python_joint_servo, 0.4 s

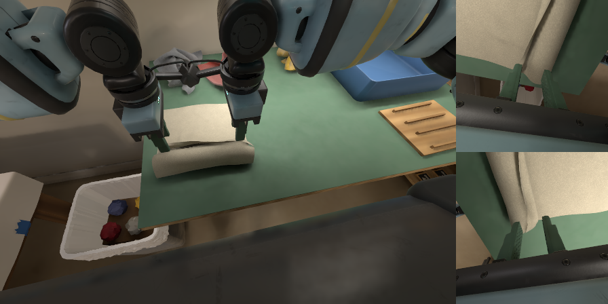R joints 134 29 -92 111 99 -90 -7, 454 -90 92, 1 -1 -100, 100 -2 1, 32. L joints 127 27 -84 109 96 -96 -8, 459 78 91, 0 0 -100, -100 1 0, 32. Torso joints 308. Base. Head -12 58. Camera 212 -14 394, 52 -11 -85, -21 -98 0
right.servo_j([2.337, 0.509, -1.604, 1.943, 1.731, -1.573, -0.119])
right.gripper.move(0.032)
left.servo_j([2.222, 0.470, -1.474, 1.904, 1.667, -1.673, -0.135])
left.gripper.move(0.032)
torso.move(0.308)
base.move(0.000, 0.000, 0.000)
head.move(-0.210, 1.011)

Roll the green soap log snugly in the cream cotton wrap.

right.servo_j([2.337, 0.509, -1.603, 1.952, 1.732, -1.573, -0.111])
right.gripper.move(0.026)
left.servo_j([2.220, 0.467, -1.475, 1.912, 1.667, -1.672, -0.125])
left.gripper.move(0.027)
head.move(-0.209, 1.010)
